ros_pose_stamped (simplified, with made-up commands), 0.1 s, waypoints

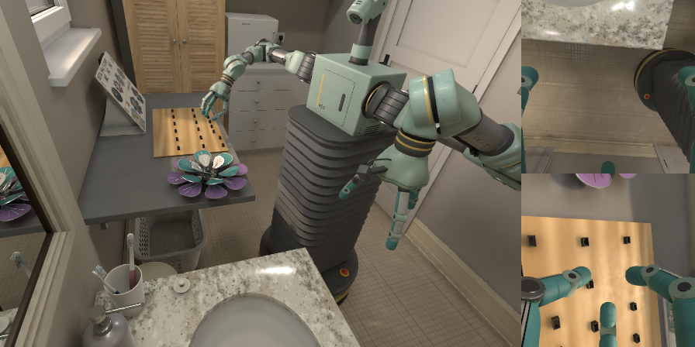R 432 -376 134, 60 23 -76, 65 -69 31, 41, tips 0 -28 147, 25 14 146, -24 14 147. L 372 476 276, 0 0 -100, 40 -91 0, 142, tips 0 82 147, 71 -41 147, -71 -41 147. Base. Camera 818 707 645, -44 -69 -58, -87 48 9
right_pose: {position: {x: 0.4321, y: -0.3764, z: 0.1338}, orientation: {x: 0.854, y: 0.390, z: 0.343, w: 0.022}}
right_gripper: {position: 0.0407}
right_thumb: {thumb_x: 0.0000, thumb_y: -0.0282, thumb_z: 0.1467}
right_index: {index_x: 0.0247, index_y: 0.0144, index_z: 0.1465}
right_middle: {middle_x: -0.0245, middle_y: 0.0142, middle_z: 0.1466}
left_pose: {position: {x: 0.3724, y: 0.4764, z: 0.2760}, orientation: {x: 0.978, y: 0.206, z: 0.000, w: 0.000}}
left_gripper: {position: 0.1421}
left_thumb: {thumb_x: 0.0000, thumb_y: 0.0820, thumb_z: 0.1466}
left_index: {index_x: 0.0711, index_y: -0.0411, index_z: 0.1465}
left_middle: {middle_x: -0.0711, middle_y: -0.0410, middle_z: 0.1465}
base: {forward: 0.0000, left: 0.0000, turn_left: 0.000}

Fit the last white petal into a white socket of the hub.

right_pose: {position: {x: 0.3975, y: -0.4601, z: 0.1338}, orientation: {x: 0.880, y: 0.331, z: 0.338, w: 0.049}}
right_thumb: {thumb_x: 0.0000, thumb_y: -0.0281, thumb_z: 0.1467}
right_index: {index_x: 0.0247, index_y: 0.0145, index_z: 0.1464}
right_middle: {middle_x: -0.0245, middle_y: 0.0143, middle_z: 0.1466}
left_pose: {position: {x: 0.3723, y: 0.4771, z: 0.2758}, orientation: {x: 0.979, y: 0.206, z: -0.004, w: 0.003}}
base: {forward: 0.0001, left: 0.0002, turn_left: 0.000}
